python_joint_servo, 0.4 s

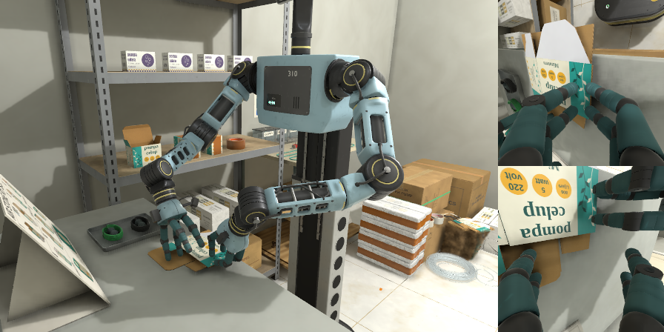R joints 41 9 -50 59 65 -67 -63, 521 29 53, 0 56 -83, 0 83 56, 112, tips 18 -67 131, 19 66 131, -19 66 131, -19 -66 131. L joints 23 32 -44 88 69 -66 -63, 442 85 33, 0 -57 -82, 0 82 -57, 9, tips 19 13 132, 19 -12 131, -19 -12 131, -19 13 132. Torso joints 792. Base. Camera 914 723 509, -64 -72 -28, -75 67 1
right.servo_j([0.716, 0.149, -0.866, 1.034, 1.140, -1.162, -1.098])
right.gripper.move(0.112)
right.move_thumb(0.018, -0.067, 0.131)
right.move_index(0.019, 0.066, 0.131)
right.move_middle(-0.019, 0.066, 0.131)
right.move_ring(-0.019, -0.066, 0.131)
left.servo_j([0.394, 0.562, -0.762, 1.535, 1.206, -1.160, -1.105])
left.gripper.move(0.009)
left.move_thumb(0.019, 0.013, 0.132)
left.move_index(0.019, -0.012, 0.131)
left.move_middle(-0.019, -0.012, 0.131)
left.move_ring(-0.019, 0.013, 0.132)
torso.move(0.792)
base.move(0.000, 0.000, 0.000)

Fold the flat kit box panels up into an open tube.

right.servo_j([0.708, 0.151, -0.862, 1.031, 1.146, -1.150, -1.112])
right.move_thumb(0.019, -0.068, 0.130)
left.servo_j([0.412, 0.566, -0.760, 1.598, 1.196, -1.195, -1.038])
left.gripper.move(0.007)
left.move_thumb(0.019, 0.011, 0.131)
left.move_ring(-0.019, 0.012, 0.131)
